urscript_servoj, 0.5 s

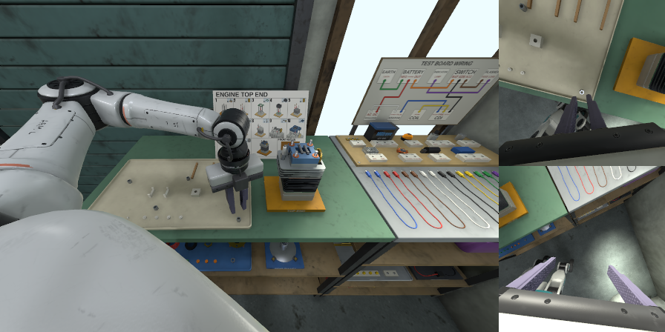R joints -28 129 46 102 -54 93 -142, 405 -302 299, 0 0 -100, 0 -100 0, 128. L joints 99 60 -102 127 -89 84 124, 358 236 86, 0 0 -100, 85 -53 0, 23. Torso joints 389. Base. Head 34 42. Camera 139 47 505, 62 42 -67, 56 -83 0
servoj([-0.4806, 2.2549, 0.8026, 1.7851, -0.9438, 1.6199, -2.4842]) # right
rq_move(0) # right
servoj([1.7194, 1.0496, -1.7716, 2.2114, -1.5500, 1.4715, 2.1632]) # left
rq_move(209) # left
set_torso([0.389])
set_base([0.000, 0.000, 0.0000])
set_head([0.5931, 0.7314])

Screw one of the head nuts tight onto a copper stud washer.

servoj([-0.4834, 2.2527, 0.8001, 1.7917, -0.9481, 1.6136, -2.4816]) # right
servoj([1.6436, 1.0413, -1.8403, 2.2035, -1.6600, 1.3844, 2.1753]) # left
set_torso([0.392])
set_base([0.000, 0.000, 0.0003])
